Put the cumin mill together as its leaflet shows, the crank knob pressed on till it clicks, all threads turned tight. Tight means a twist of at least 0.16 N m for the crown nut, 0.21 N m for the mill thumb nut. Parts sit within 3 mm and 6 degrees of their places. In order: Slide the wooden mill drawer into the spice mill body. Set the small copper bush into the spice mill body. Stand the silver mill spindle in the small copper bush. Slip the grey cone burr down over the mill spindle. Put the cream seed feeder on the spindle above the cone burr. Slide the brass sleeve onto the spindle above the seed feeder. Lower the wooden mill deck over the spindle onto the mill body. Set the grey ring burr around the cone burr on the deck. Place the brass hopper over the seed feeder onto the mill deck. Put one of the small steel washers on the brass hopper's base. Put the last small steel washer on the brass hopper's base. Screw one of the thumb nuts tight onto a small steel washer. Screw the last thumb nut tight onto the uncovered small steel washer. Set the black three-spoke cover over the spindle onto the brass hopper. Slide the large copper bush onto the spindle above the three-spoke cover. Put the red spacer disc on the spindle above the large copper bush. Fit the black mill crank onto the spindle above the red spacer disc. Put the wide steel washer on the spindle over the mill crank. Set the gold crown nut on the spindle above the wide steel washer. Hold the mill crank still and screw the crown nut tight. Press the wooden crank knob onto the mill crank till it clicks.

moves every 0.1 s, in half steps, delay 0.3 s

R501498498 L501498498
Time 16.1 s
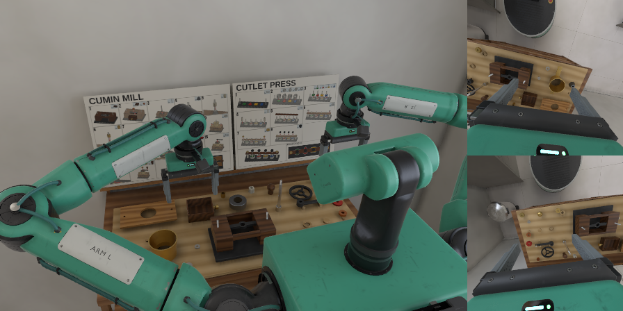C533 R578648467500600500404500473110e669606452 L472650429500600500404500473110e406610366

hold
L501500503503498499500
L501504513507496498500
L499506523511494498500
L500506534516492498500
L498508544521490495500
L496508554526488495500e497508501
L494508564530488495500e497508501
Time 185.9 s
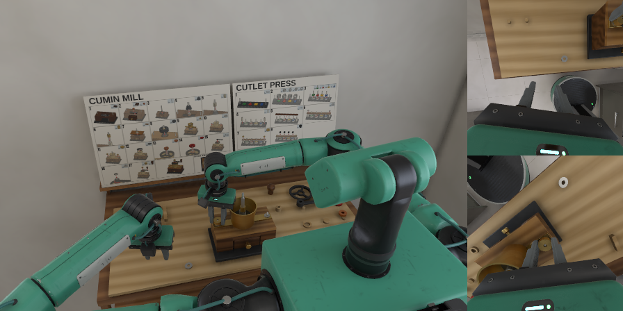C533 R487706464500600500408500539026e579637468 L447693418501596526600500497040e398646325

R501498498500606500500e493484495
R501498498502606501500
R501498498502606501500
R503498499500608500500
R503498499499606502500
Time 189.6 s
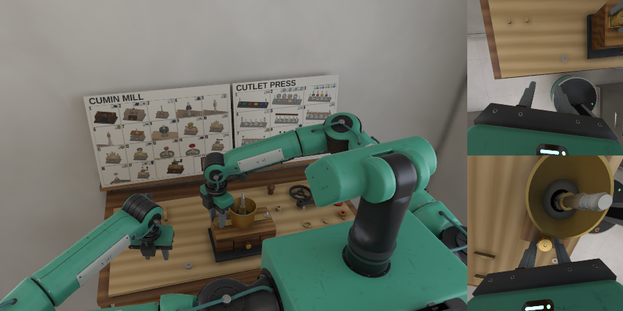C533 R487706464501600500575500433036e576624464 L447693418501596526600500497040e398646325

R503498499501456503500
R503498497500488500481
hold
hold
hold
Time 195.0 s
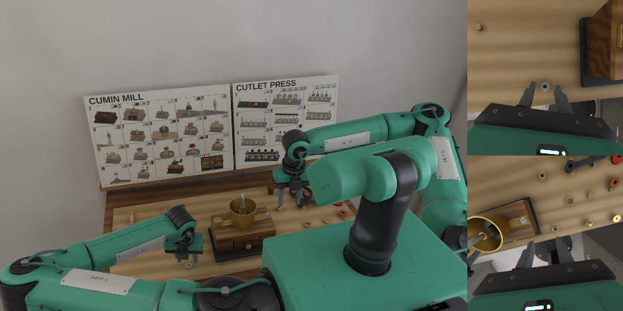C533 R546688466499600501599501516044e635617470 L463722440501597526600500497040e399652361

R597546504500472500500e589536470
R598546502500474500500e589536464
R598544502500474500500e585538458
R597544504500474500500e585536452
R597546504501474498500e585536447
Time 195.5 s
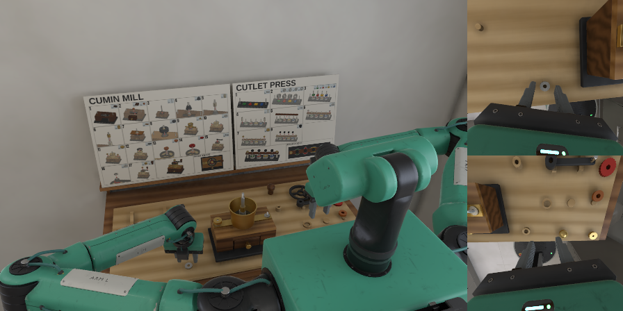C533 R571701466499600500592501540044e661626464 L463722440501597526600500497040e399652361

R597546504501474498500e578534442
R595544503501474498500e573532438
R589540502500474500500e565528437
R577536502500478500500
R553528501500486500500
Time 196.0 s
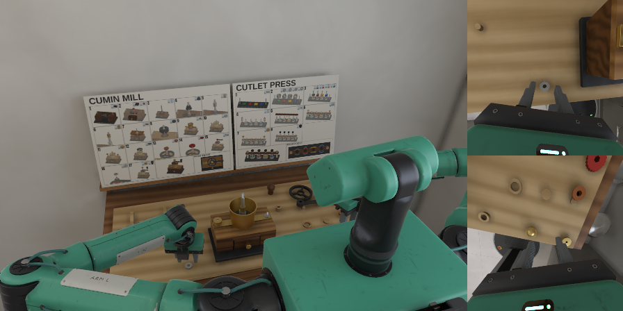C533 R600714467500600500578500563044e688637446 L463722440501597526600500497040e399652361

R532520500501492498500
R513510499
hold
R499498497500500500500
hold
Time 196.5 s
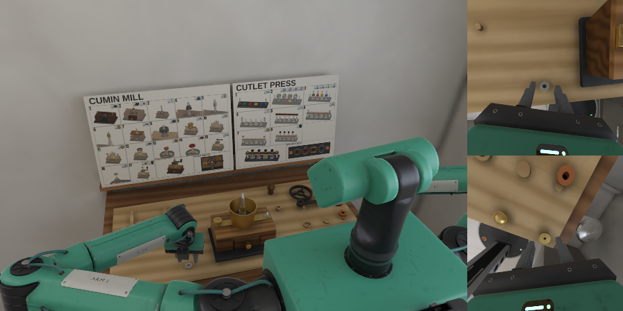C533 R612721468500600500569500572044e696641437 L463722440501597526600500497040e399652361

R501500498e495490507 Le500492504
R498516499
R496532499
R497536497
R499526497
R501512498
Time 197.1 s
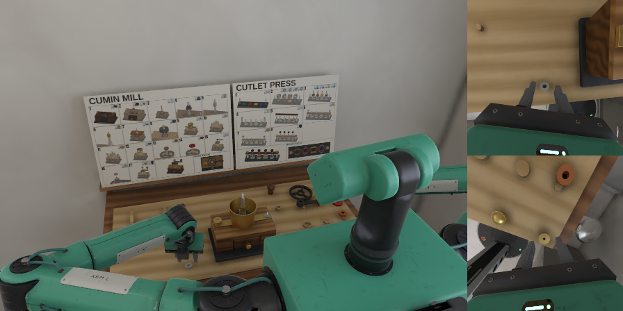C533 R612723468500600500569500572044e696640437 L463721440501597526600500497040e399651361

hold
hold
R501500498500500500460
R501500498500500500460
R501498498500500500462
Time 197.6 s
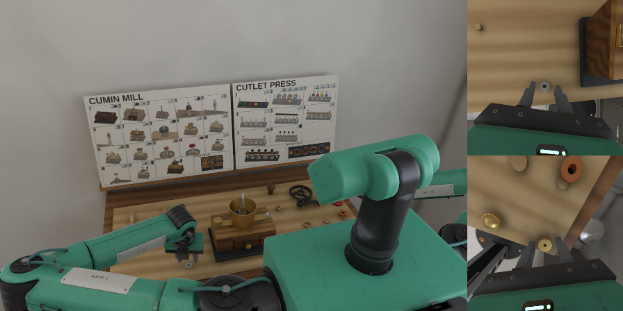C533 R612729468500600500569500572044e695642439 L463722440501597526600500497040e399651361

hold
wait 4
R496498499
hold
hold
hold
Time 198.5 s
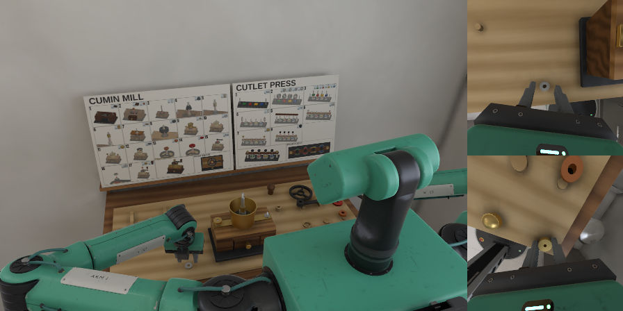C533 R612729468500600500569500572027e695642439 L463722440501597526600500497040e399651361

R492484499500496500500
R477468499500488500500
R445460502500474500500
R415462503500460500500e428472569
R396462507500454500500e414468578
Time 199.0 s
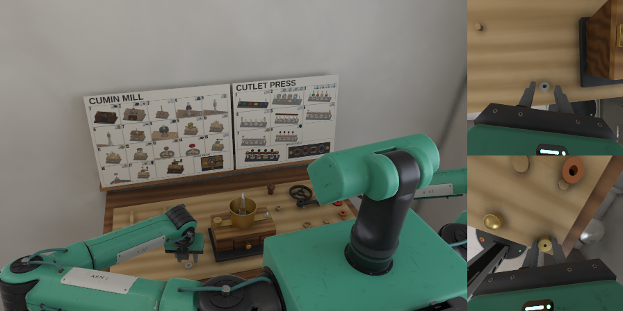C533 R610727468500600500568500574027e693641441 L463722440501597526600500497040e399651361

R392462507500452500500e402470576
R393462505502450501500e406474566
R395462504502450501500e402476559
R397460505500452500500e403476550
R396462507499452502500e402480543
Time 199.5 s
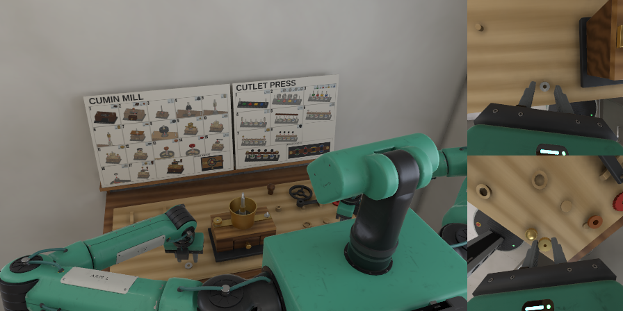C533 R586717470500600500536500593027e672634459 L463722440501597526600500497040e399651361

R395462506499450502500
R395462506502450501500
R396462507502452501500
R396462507499452502500
R403464505499454502500
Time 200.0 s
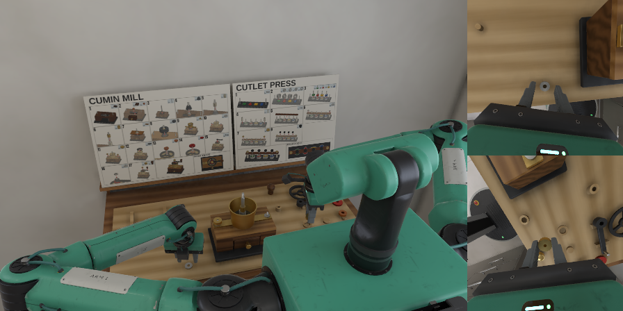C533 R561708472500600499495501600027e651629469 L463722440501597526600500497040e399651361

R417470504502460501500e417492509
R444484502502472501500e438494504
R470496501502486501500
R491502501499494502500
hold
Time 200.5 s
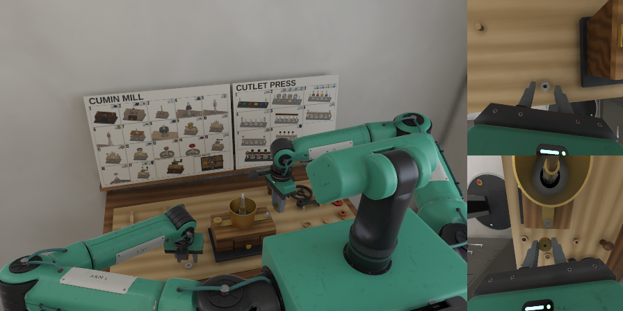C533 R534699475500600500454500589027e626626474 L463722440501597526600500497040e399651361

hold
hold
hold
hold
hold
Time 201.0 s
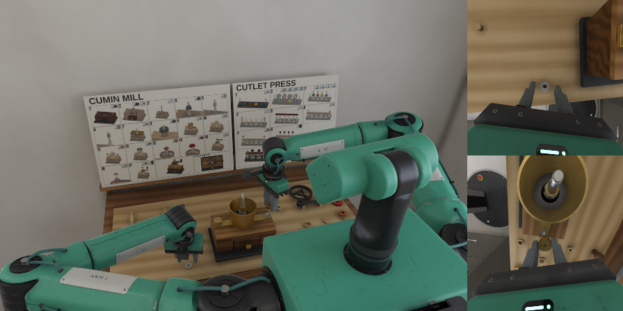C533 R530699475500600500448500586027e622627474 L463722440501597526600500497040e399651361

R504498500
hold
hold
hold
R501498496
R498500495
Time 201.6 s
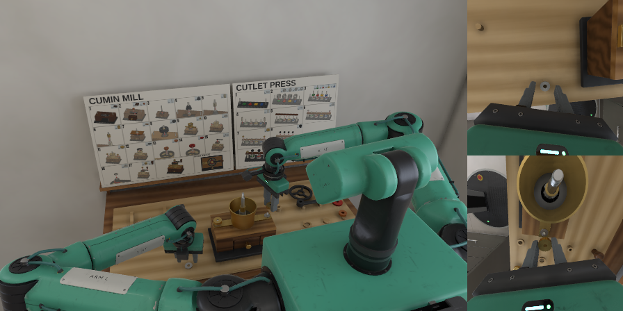C533 R530699475500600500448500586027e622627474 L463722440501597526600500497040e399651361

R495502492
R493502491
R492502493502500501500
R494502493
R500506496
R501508498
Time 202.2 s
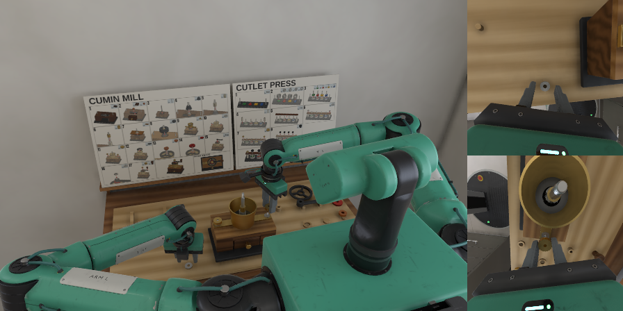C533 R528700474500600500448500586027e620627474 L463722440501597526600500497040e399651361

R503510499
R503510499
R503510499
R503510499
R501512498
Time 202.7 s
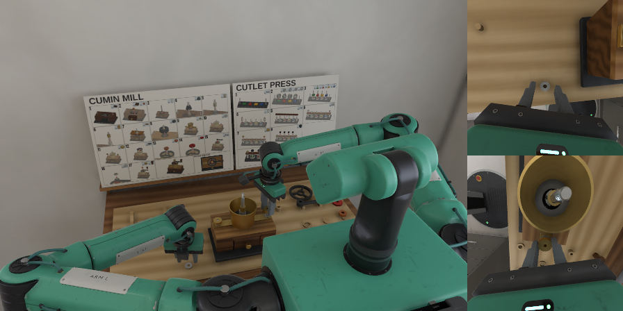C533 R528702473500600500448500586027e619628475 L463722440501597526600500497040e399651361

R501508496
R501504496
hold
hold
R503498499
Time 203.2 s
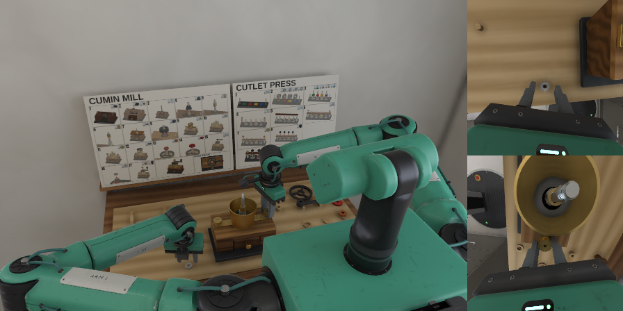C533 R528705473500600501448500586026e619629475 L463722440501597526600500497040e399651361

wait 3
R501498498500500500507
hold
R501498498500508500500
R501500498499544502500
R501502498499586502500
R503502499499608502500
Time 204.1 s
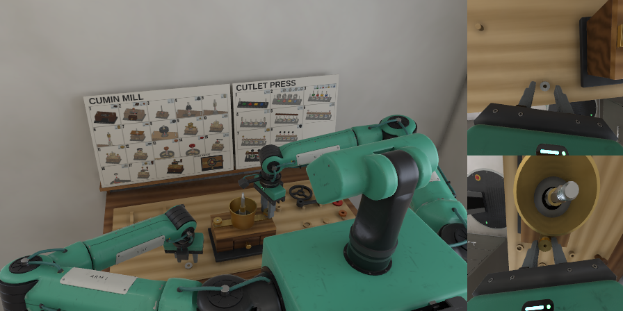C533 R528705473500600500450500587027e619629475 L463722440501597526600500497040e399651361

R503502497500614500500e494488498
R503502497500612500500
R503502497500612500500
R503502497500612500500
R501502496500612500500e493486497
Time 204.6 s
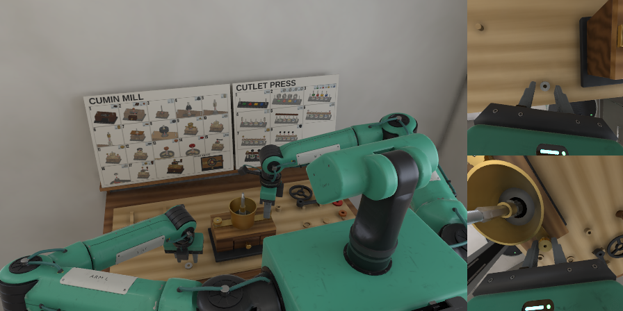C533 R528705474500600500528500596027e619628474 L463722440501597526600500497040e399651361

R501502496500614500500
R501502496500614500500
R501502496499612502500
R501500496499612502500e491484496
R501500496499614502500
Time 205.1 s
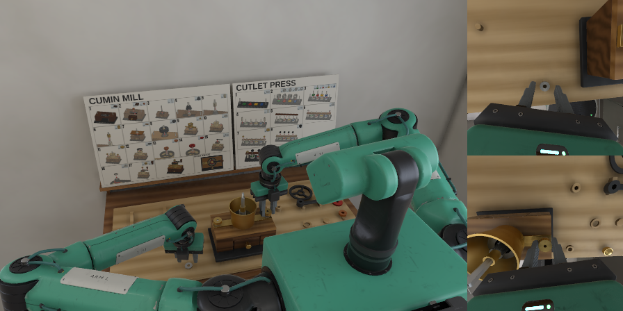C533 R528705474500600501599499515027e617623473 L463722440501597526600500497040e399651361

R501500496500612500500
R501500496500610500500
R501500496499604502500
R501500496499566502500
R501500496500526500500
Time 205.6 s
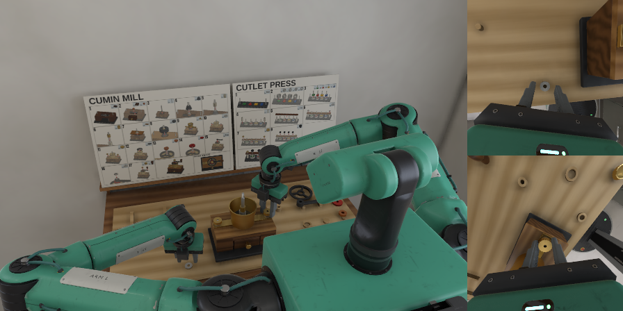C533 R528705474501600501572500430027e616619473 L463722440501597526600500497040e399651361

hold
hold
R503498499500500500500
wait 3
R503498499500500500510
R503498499500500500509
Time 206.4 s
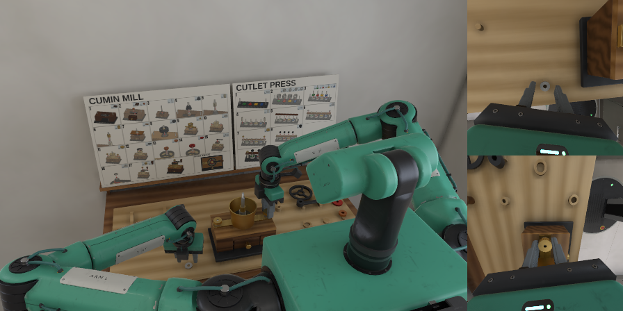C533 R528705474501600501539500408027e615617472 L463722440501597526600500497040e399651361

hold
hold
R503498499500496500500
R503498499499462502500
R503500497499420502500
R503500497500398500500
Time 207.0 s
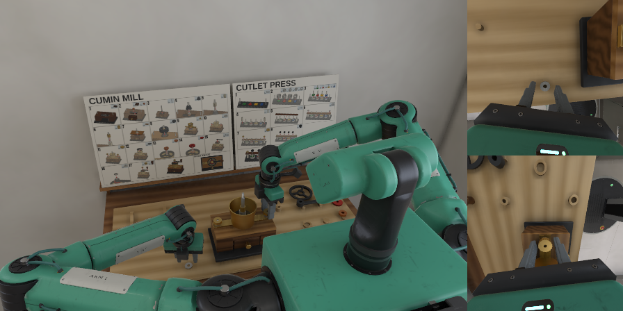C533 R528705474501600501540500408036e615617472 L463722440501597526600500497040e399651361

R503498499500392500500
R501498498500390500500
R503500499500390500500e505516504
R503498499500390500500
R503498499500390500500
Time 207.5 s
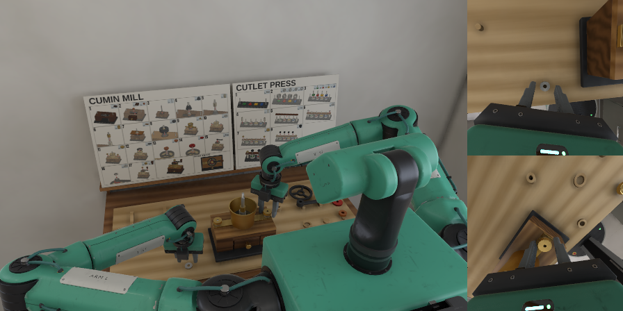C533 R528705473500600500592500462036e617621473 L463722440501597526600500497040e399651361

R503498499500390500500
R503498499500390500500
R503500499500390500500e501512503
R503500499500390500500
R503498499502390501500
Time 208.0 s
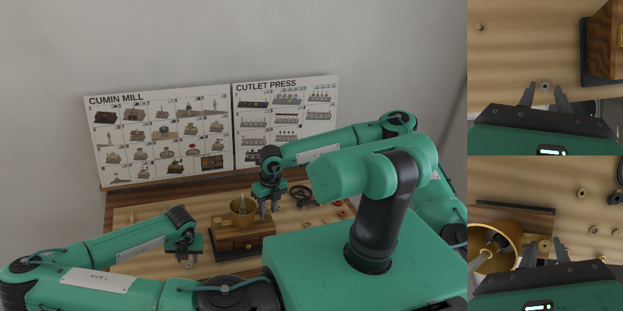C533 R528705474500600500575500566036e618627474 L463722440501597526600500497040e399651361

R503498499500390500500
R503498499500390500500
R503498497500392500500e497508501
R503498497500390500500
R501498498500390500500
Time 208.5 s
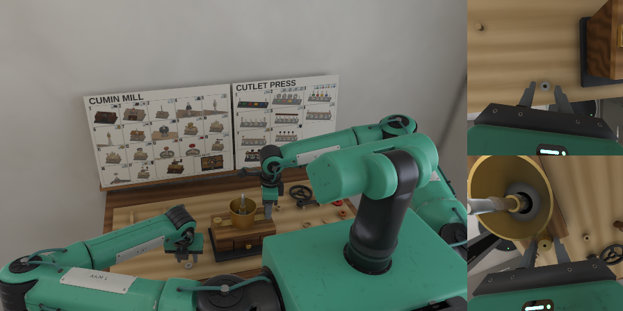C533 R528705474500600500494500600036e619629475 L463722440501597526600500497040e399651361

R501500498500390500500
R503498499500390500500
R504498500500392500500e502506501
R503498499500390500500
R503498499500390500500
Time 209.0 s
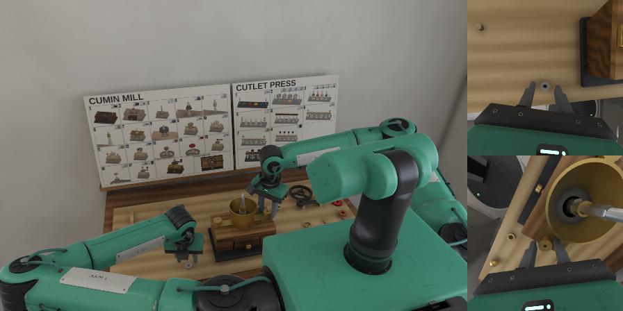C533 R528705473500600500408500539036e620633475 L463722440501597526600500497040e399651361

R503498499501390498500
R503498499500390500500e496504500
R503500497500390500500
R503498499500390500500
R503498499500394500500
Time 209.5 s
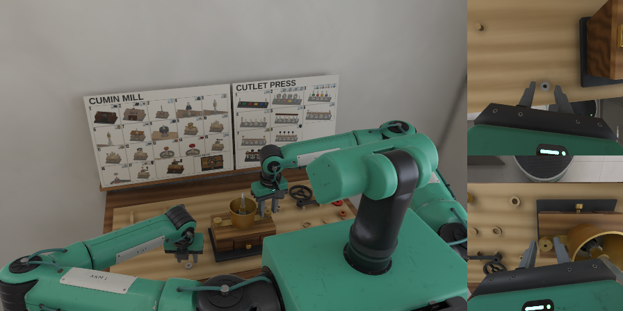C533 R528705474500600500413501451036e620634475 L463722440501597526600500497040e399651361

R503498499500426500500
R503500499502468501489
hold
hold
R503498499
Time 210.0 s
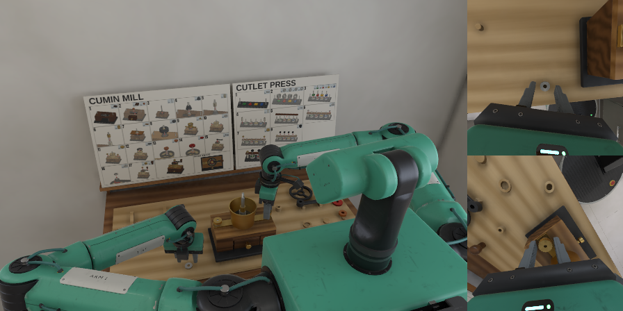C533 R528705474500600500478500402030e620636476 L463722440501597526600500497040e399651361

R503498499500504500500
R503498499500538500497
R503498499500580500500e498492499
R503498499500602500500
R503498499500608500500
R503498499500610500500
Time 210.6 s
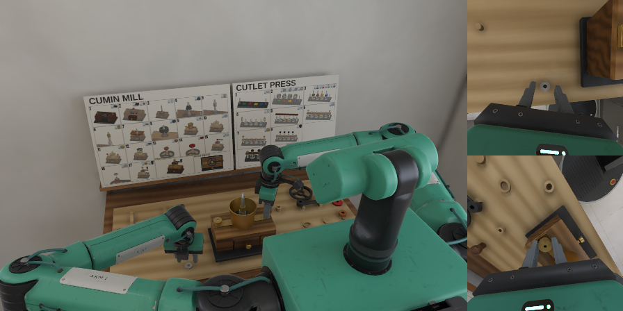C533 R528705473500600500468500405027e620636476 L463722440501597526600500497040e399651361

R503498499500612500500e498490499
R503498499500610500500
R503498499502610501500
R504498500501610503500
R504498500499610502500
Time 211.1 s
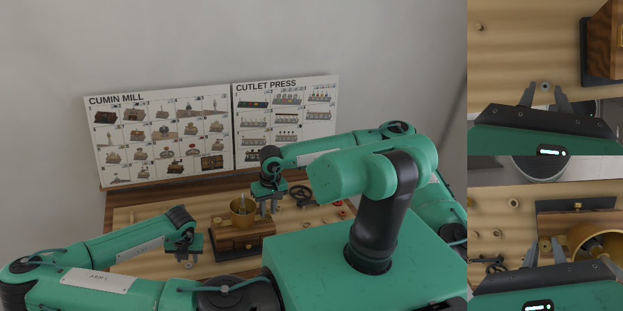C533 R528705473501600500401501484027e619633475 L463722440501597526600500497040e399651361

R504498500500610500500e496488499
R504498500500610500500
R504498500500610500500
R504498500500610500500
R504498500500610500500e494486498
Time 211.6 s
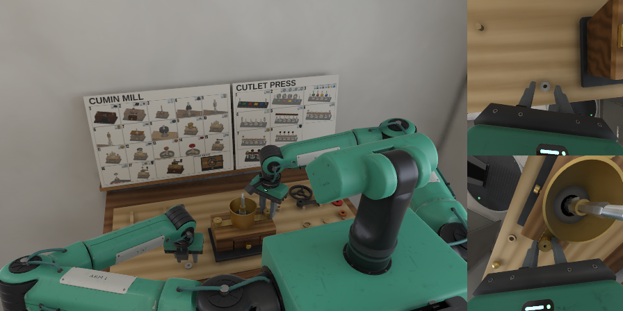C533 R528705473500600500426500568027e619632475 L463722440501597526600500497040e399651361

R504498500502610501500
R504498500502610501500
R504498500500610500500
R504498500500610500500
R504498500500610500500e493486497
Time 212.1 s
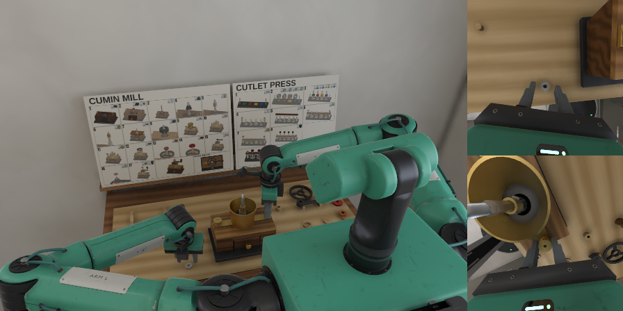C533 R528705473500600500518500598027e619628475 L463722440501597526600500497040e399651361

R504498500500612500500
R503498497500610500500
R503498497500610500500
R503498497500610500500e489482496
R503496497500610500500
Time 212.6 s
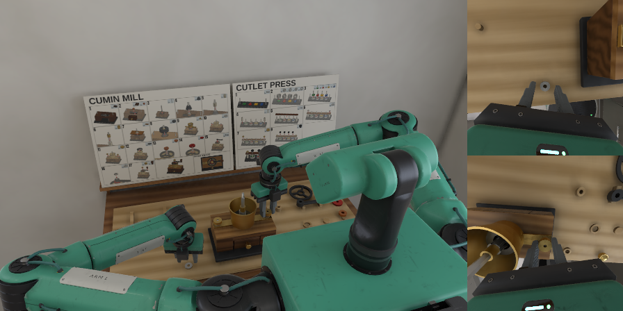C533 R528705474500600500596500527027e618625474 L463722440501597526600500497040e399651361

R503496499500610500500
R503496499500610500500
R503496499500608500500
R503496499500574500500
R503496499500530500500
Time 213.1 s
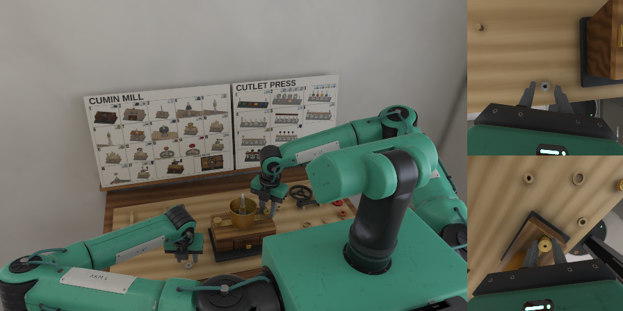C533 R528705474500600500574500433027e616620473 L463722440501597526600500497040e399651361

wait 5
R503494499
hold
hold
R503494499502500501509
hold
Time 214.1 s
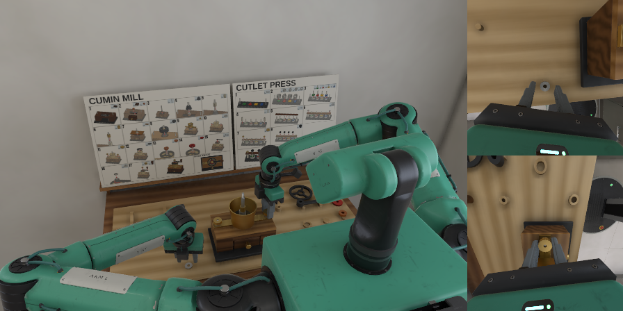C533 R528705474501600500539500408027e616619472 L463722440501597526600500497040e399651361

hold
hold
R503502499500484500500e496502500
R503502499500442500500
R503500497500406500500
R503498497500394500500
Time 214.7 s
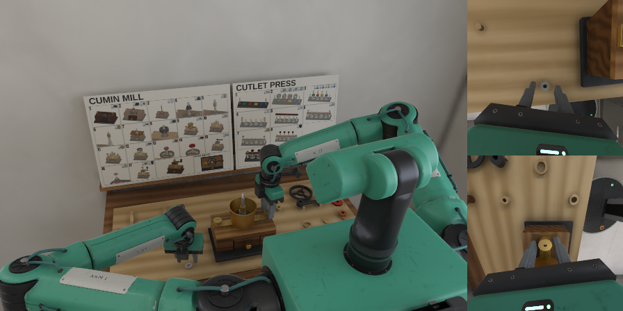C533 R528705474500600501540501409036e616618472 L463722440501597526600500497040e399651361

R503498499500392500500
R503500499500390500500e500518504
R503498499500390500500
R503498499500388500500
R503498499500390500500
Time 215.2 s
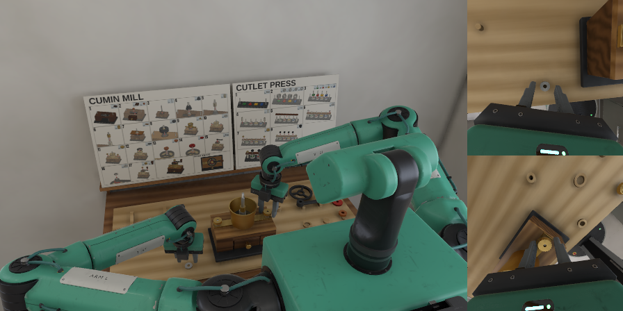C533 R528705474500600501596500471036e617623473 L463722440501597526600500497040e399651361

R503498499500390500500
R503500499500392500500e499512502
R503500497500390500500
R503498499502390501500
R503498499502390501500
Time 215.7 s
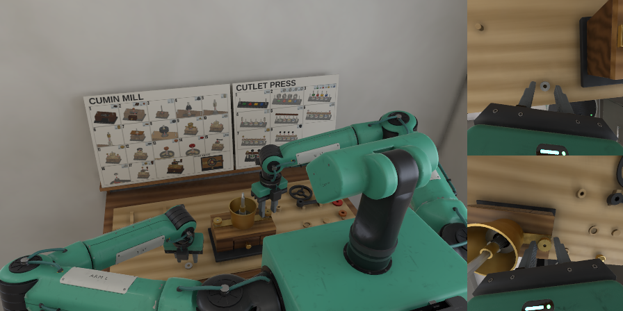C533 R528705474500600500581500558036e618627474 L463722440501597526600500497040e399651361

R503498499500392500500
R503498497501390498500e499510502
R503498499501390498500
R501498498500390500500
R501498498500390500500e499512502
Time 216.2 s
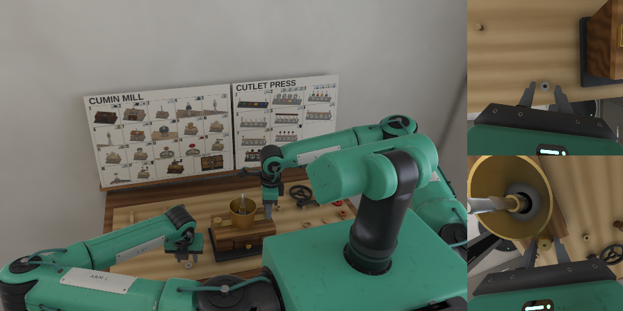C533 R528705474500600501494499600036e619630475 L463722440501597526600500497040e399651361

R503498499500390500500
R503498499500390500500
R503500499500390500500e497510501
R503498499500390500500
R503498497501390498500
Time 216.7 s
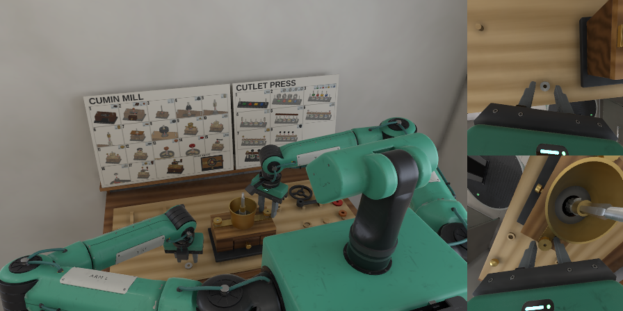C533 R528705474500600501408500539036e620633475 L463722440501597526600500497040e399651361

R503498497501390498500
R503498499500390500500e496504500
R503498499500390500500
R503498499500390500500
R503500499501406498500
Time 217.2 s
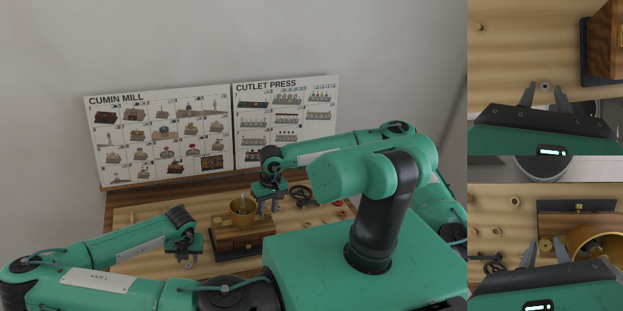C533 R528705473500600501413501451036e620635475 L463722440501597526600500497040e399651361

R503498499500450500500
R503498499500484500489
hold
hold
hold
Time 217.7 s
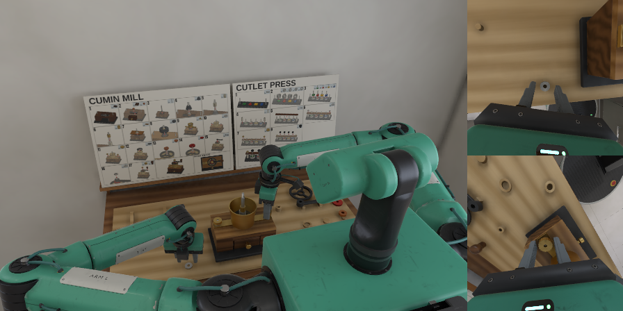C533 R528705474500600500477500403036e620636476 L463722440501597526600500497040e399651361

R503498499500518500500
R503498499502558501496
R503498499502594501500
R503498499499608502500e496488499
R502498501499610502500
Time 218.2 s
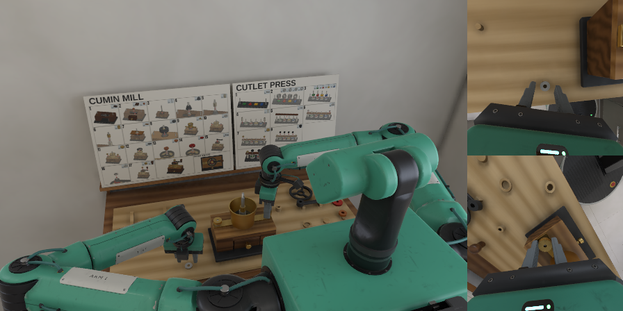C533 R528705473500600500473500404027e620636476 L463722440501597526600500497040e399651361

R502498501500610500500
R502498501500610500500
R504498501502610501500
R504498501502610501500
R504498501502610501500e496488499
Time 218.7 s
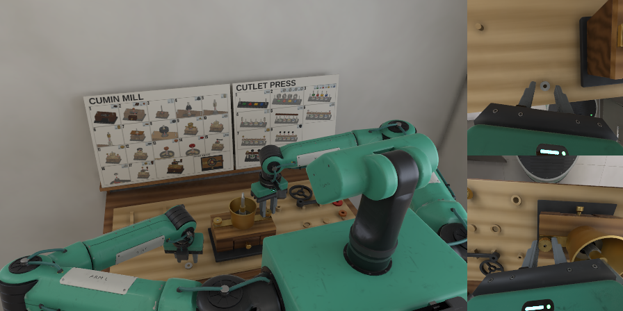C533 R528705473500600500407500465027e620634475 L463722440501597526600500497040e399651361

R504498501500610500500
R504498500502610501500
R504498500502610501500
R504498500500610500500
R504498500500608500500e496490499
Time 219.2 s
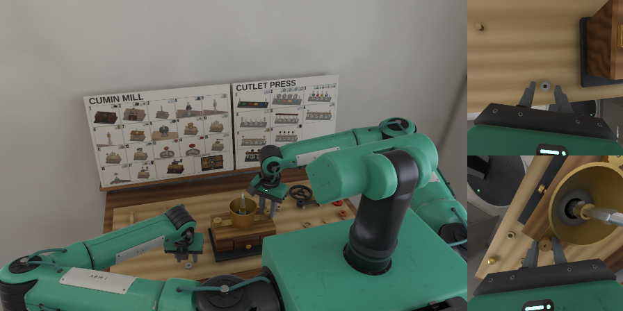C533 R528705473500600500420500560027e619632475 L463722440501597526600500497040e399651361

R504498500500610500500
R504498500500612500500
R504498500500612500500e494486498
R504498500500608500500
R505498498500608500500
